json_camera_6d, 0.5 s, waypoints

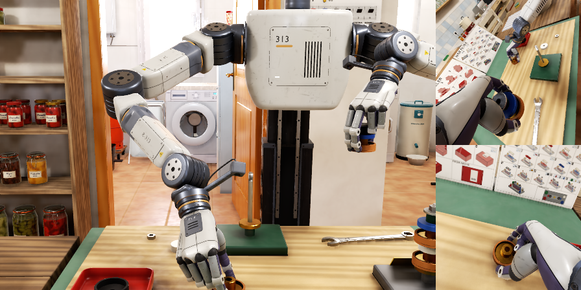R 17 245 783, 41 90 12, -15 19 -97, 37, tips 15 11 125, 15 81 126, 6 43 74, -10 40 66, -21 39 60. L 311 -5 974, 0 98 20, 69 -14 71, 51, tips 15 -13 124, 24 -79 126, 6 -79 126, -10 -43 56, -22 -42 51. Base. Camera 423, 0 -98 -20
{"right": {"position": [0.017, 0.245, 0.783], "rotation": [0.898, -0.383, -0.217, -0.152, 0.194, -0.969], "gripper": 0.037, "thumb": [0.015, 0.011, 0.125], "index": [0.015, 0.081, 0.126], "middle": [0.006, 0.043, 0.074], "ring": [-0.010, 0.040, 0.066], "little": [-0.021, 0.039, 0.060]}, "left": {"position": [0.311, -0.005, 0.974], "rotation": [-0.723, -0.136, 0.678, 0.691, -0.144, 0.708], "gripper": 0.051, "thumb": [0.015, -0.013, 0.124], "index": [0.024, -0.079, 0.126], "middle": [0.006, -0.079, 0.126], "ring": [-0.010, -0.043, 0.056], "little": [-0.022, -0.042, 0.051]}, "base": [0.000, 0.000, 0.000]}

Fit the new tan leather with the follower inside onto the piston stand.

{"right": {"position": [0.017, 0.236, 0.782], "rotation": [0.898, -0.383, -0.217, -0.152, 0.193, -0.969], "gripper": 0.018, "thumb": [0.016, 0.031, 0.122], "index": [0.017, 0.060, 0.122], "middle": [0.006, 0.044, 0.069], "ring": [-0.010, 0.040, 0.061], "little": [-0.020, 0.040, 0.054]}, "left": {"position": [0.311, -0.006, 0.974], "rotation": [-0.723, -0.136, 0.678, 0.691, -0.144, 0.708], "gripper": 0.036, "thumb": [0.016, -0.032, 0.121], "index": [0.022, -0.069, 0.125], "middle": [0.006, -0.070, 0.124], "ring": [-0.010, -0.043, 0.056], "little": [-0.022, -0.042, 0.051]}, "base": [0.000, 0.000, 0.000]}
